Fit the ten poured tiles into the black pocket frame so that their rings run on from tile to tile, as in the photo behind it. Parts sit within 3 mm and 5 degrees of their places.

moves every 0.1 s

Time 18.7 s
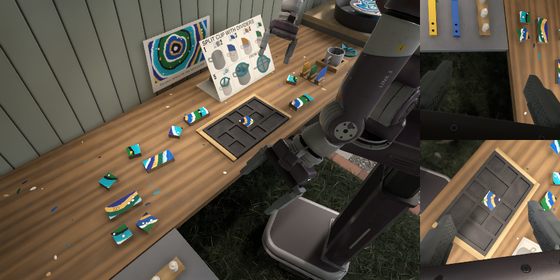C548 R552633476471583453405468502094e603530480 L520631329441580486453481586094e581524359

R501499500 L501499500
B500500497
B499499488
B498497477
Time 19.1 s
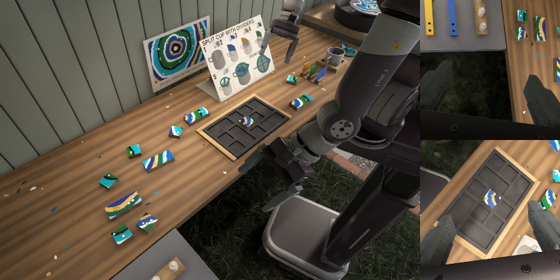C548 R554633477470584454405468504094e604530480 L518631332441580487455481587094e580524359

B497496466
B497496455
B496495445
B495494437
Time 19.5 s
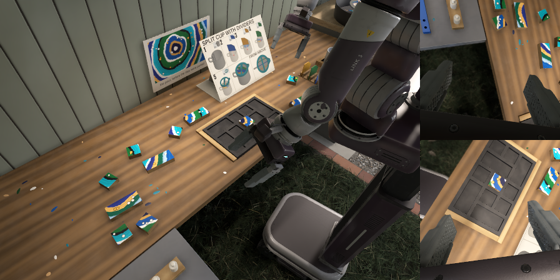C548 R567633489464584459407468518094e616530484 L512631350440580496468481593094e577524367

B494493431
B494493426
B494492423
B494492421
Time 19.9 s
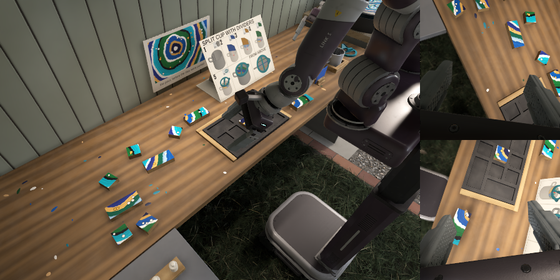C548 R588633501456583467412468535094e638530487 L507631375440580507487481597094e574524382

B494493422
B494493425
B494493429
B495493435
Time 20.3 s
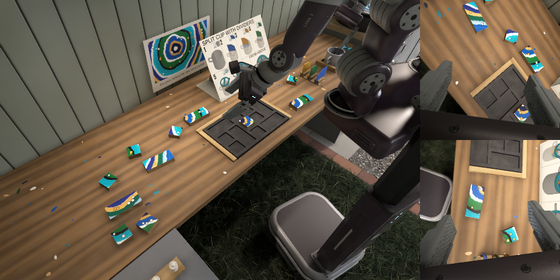C548 R618633510449583479424468556094e660530485 L507631409444580522512481598094e574524397

B496494443
B496495451
B497497461
B498498472
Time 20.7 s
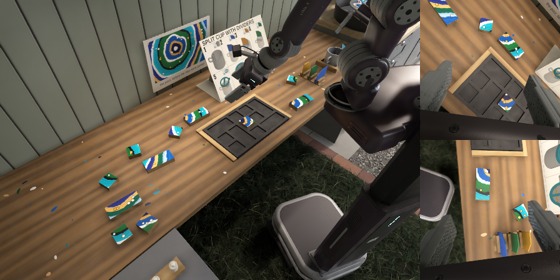C548 R635633512447583486432468566094e674530480 L511631427447580529525481595094e575524406

B499498484
hold
hold
hold
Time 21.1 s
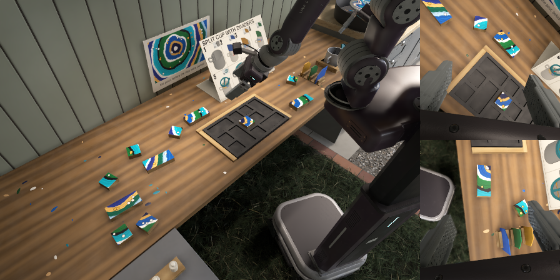C548 R637633512447583487433468567094e677530479 L512631429448580531527481595094e576524408

R500501499 L500501499 B500500500
R501506499e500507500 L501506499e500507500
R501514499e500515499 L501514499e501515500
R501521499e500521500 L501521500e500522500
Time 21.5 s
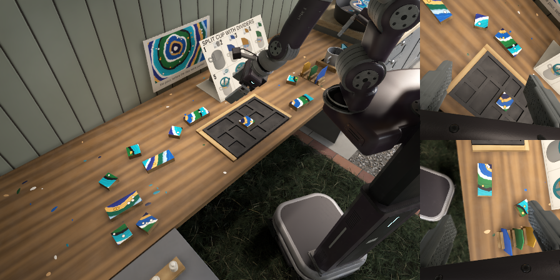C548 R637638512447584487433468567094e677533480 L512636429448580531527481595094e576528408

R501525500e499523503 L501525500e497524500
R501525500e500523504 L501524499e497523500
R500520500e500521501 L500520499e500521500
R500518499e500519499 L501518499e501520500
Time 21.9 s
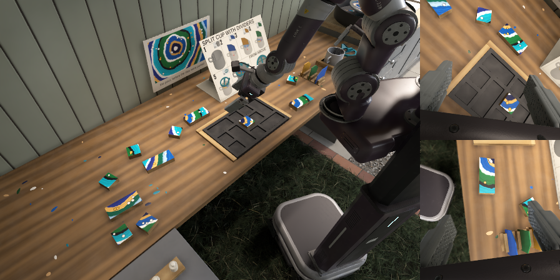C548 R637648512447583487433468567094e676543481 L512646429448580531527481595094e575538408

R501516499e500518498 L501516499e502518500
R501510499e501515495 L501511499e504514500
hold
R501500499
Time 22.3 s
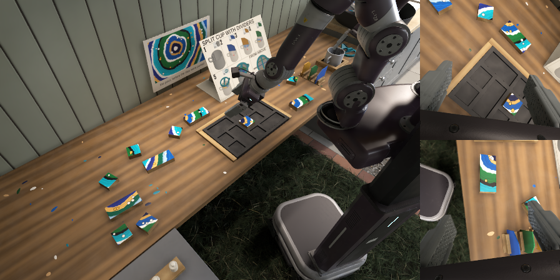C548 R637652512447584487433468567094e677549479 L512650429448580530527481595094e576543408

hold
hold
hold
L489505497498496497474
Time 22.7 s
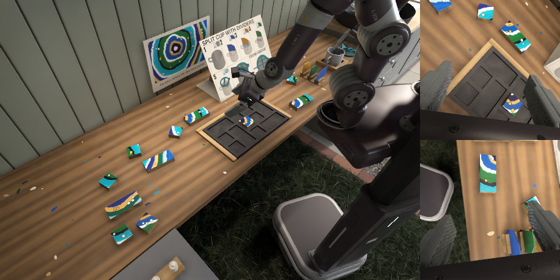C548 R637652512447583487433468567094e677549479 L512650429448580530526481595094e576543408

L477511494497492494500
L467516491496489493500
L461519489495486493500
L459521489495485494500
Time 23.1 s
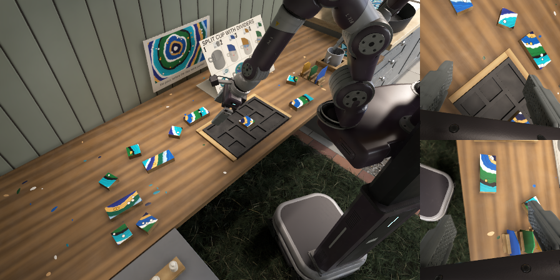C548 R637652512447584487433468567094e677549479 L497659426454587516507486599076e562547411

L459521489496485495500
L458521488497484497500
L457521488496483499500
L458522488496483501500
